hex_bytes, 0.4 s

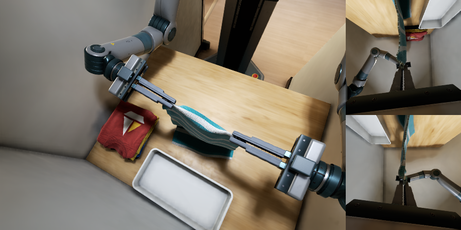R -66 473 201, 84 15 -52, 54 -12 83, 5. L 102 472 95, -83 22 52, -50 11 -86, 5. Camera 812, -12 94 33, 99 12 0

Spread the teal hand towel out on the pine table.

9608A481B7F97EEB0FF2C94E7568577F97F74E4F22
